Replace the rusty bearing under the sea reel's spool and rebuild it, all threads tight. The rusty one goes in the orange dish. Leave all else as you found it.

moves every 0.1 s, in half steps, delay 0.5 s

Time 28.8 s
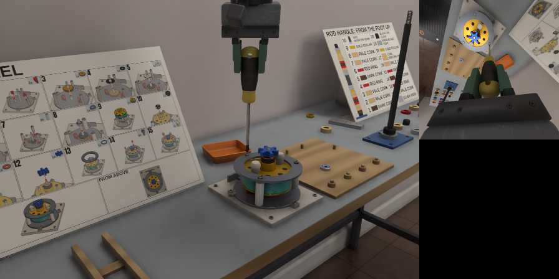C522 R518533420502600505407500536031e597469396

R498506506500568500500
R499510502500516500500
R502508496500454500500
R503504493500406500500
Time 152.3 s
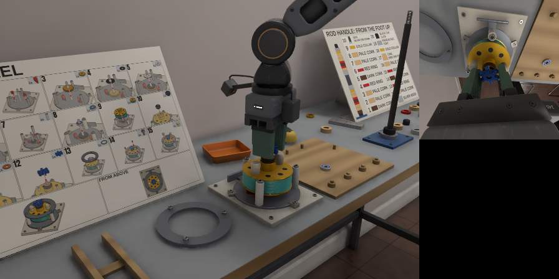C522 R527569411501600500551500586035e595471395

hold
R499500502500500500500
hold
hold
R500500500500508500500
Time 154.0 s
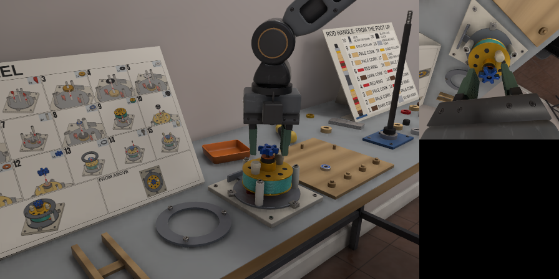C522 R527569411500600500595500470045e595471395

R500500500500616500500
R500500500500616500500
R500500500498616499500
R500500500498614499500
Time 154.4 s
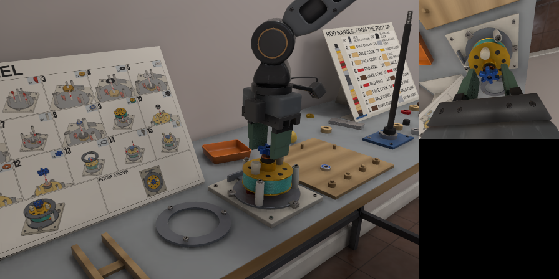C522 R527569411500600500538500408045e595471395

R500500500500614500500
R500500500500616500500
R500500500500616500500
R502500501500616500500
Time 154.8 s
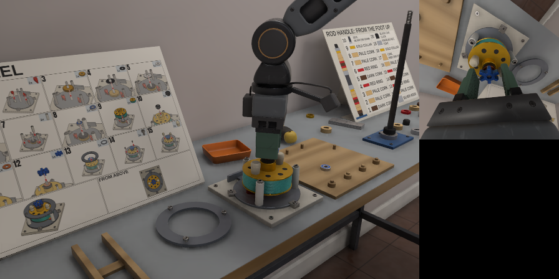C522 R527569411500600500454500411045e595471395

R500500500498614499500
R500500500498614499500
R500500500500616500500
R500498500500608500460
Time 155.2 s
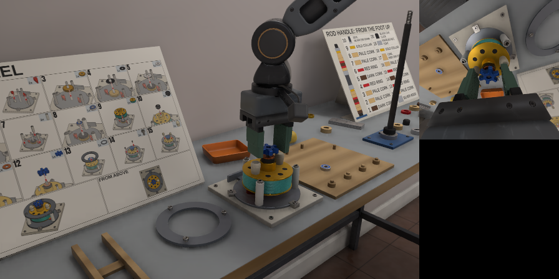C522 R527569411500600500402500478045e595471395

R500498500500566500460
R500500500500524500460
hold
R500500500500500500460
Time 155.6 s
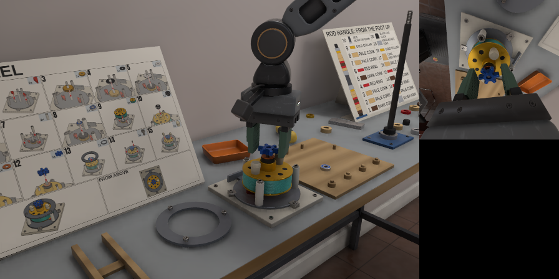C522 R527569411500600500421500561045e595471395

hold
R500500500500492500500
R500500500500452500500
R500500500500410500500
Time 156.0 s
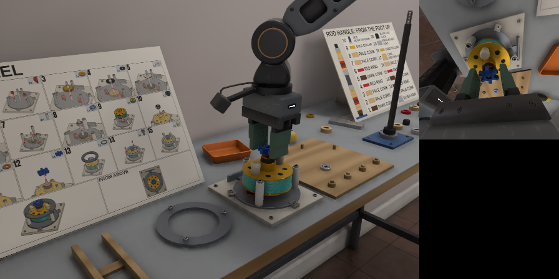C522 R527569411500600500442500582037e595471395

R500500500500392500500
R500500500500388500500
R499500502502386501500
R499500502502388501500
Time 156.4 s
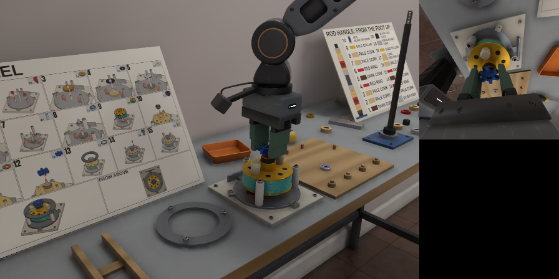C522 R527569411500600500437500578035e595471395

R499500502500388500500
R500500500499388502500
R500500500501388503500
R500500500499386502500
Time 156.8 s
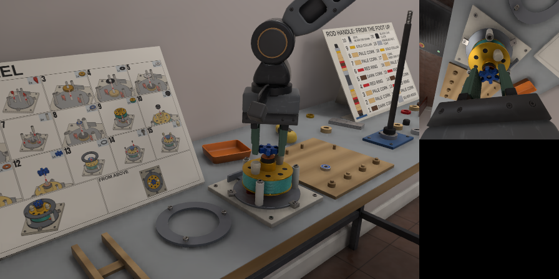C522 R527569411500600500400500497035e595471395

R500500500499386502500
R500500500499388502500
R500500500499388502500
R500500500499388502500
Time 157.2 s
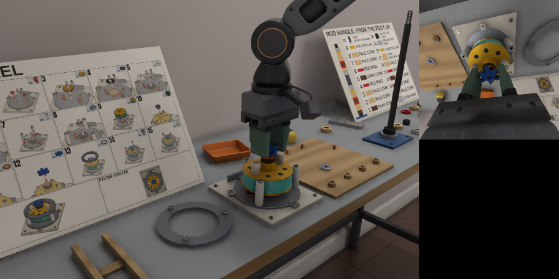C522 R527569411501600500436500423035e595471394

R500500500499388502500
R500500500499388502500
R500500500499388502500
R500500500499386502500
